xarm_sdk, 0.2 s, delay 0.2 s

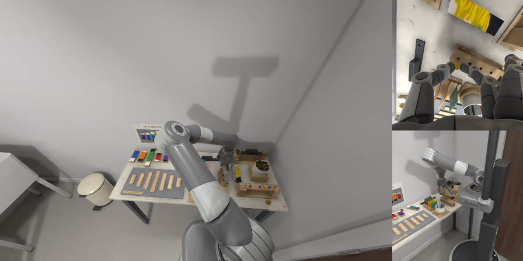R 513 -114 99, 1 0 -100, -98 -19 -1, 9, tips 0 -18 175, 30 110 169, 0 15 177, -30 113 167. Base. Camera 23 146 923, 73 -10 -67, -13 -99 0
arm.set_servo_cartesian([512.7, -114.1, 98.5, -179.6, 0.1, -79.3])
arm.set_gripper_position(50)
arm.move_thumb(0.0, -17.7, 175.0)
arm.move_index(30.3, 109.7, 168.9)
arm.move_middle(0.0, 14.6, 177.3)
arm.move_ring(-30.3, 112.7, 166.7)
base.move(0.0, 0.0, 0.0)

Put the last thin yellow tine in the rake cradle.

arm.set_servo_cartesian([497.7, -128.6, 166.6, -179.9, 0.2, -80.0])
arm.set_gripper_position(0)
arm.move_thumb(0.0, -12.4, 172.8)
arm.move_index(30.3, 102.8, 173.1)
arm.move_middle(0.0, 5.3, 173.4)
arm.move_ring(-30.3, 99.8, 174.5)
